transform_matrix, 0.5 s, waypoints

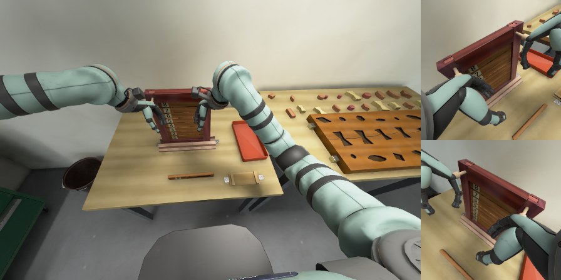R 488 -8 982, -33 38 -87, 94 11 -31, 41, tips 13 12 105, 18 66 106, 4 66 105. L 492 121 984, -35 -36 -87, -94 17 31, 42, tips 13 -12 104, 18 -66 106, 4 -66 106. Base. Camera 147 -8 1344, 60 -8 -80, -11 -99 2
right matrix: 0.023 0.943 -0.331 0.488 0.920 0.110 0.376 -0.008 0.391 -0.314 -0.865 0.982; gripper: 0.041; thumb: 0.013 0.012 0.105; index: 0.018 0.066 0.106; middle: 0.004 0.066 0.105
left matrix: -0.034 -0.936 -0.351 0.492 -0.919 0.167 -0.356 0.121 0.392 0.311 -0.866 0.984; gripper: 0.042; thumb: 0.013 -0.012 0.104; index: 0.018 -0.066 0.106; middle: 0.004 -0.066 0.106
base: 0.000 0.000 0.000

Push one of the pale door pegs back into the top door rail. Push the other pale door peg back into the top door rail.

right matrix: 0.024 0.943 -0.333 0.502 0.920 0.110 0.376 -0.008 0.391 -0.315 -0.865 0.983; gripper: 0.042; thumb: 0.012 0.012 0.105; middle: 0.004 0.067 0.106
left matrix: -0.032 -0.936 -0.351 0.507 -0.919 0.166 -0.358 0.121 0.393 0.311 -0.865 0.983; gripper: 0.041; index: 0.018 -0.067 0.105; middle: 0.003 -0.066 0.105
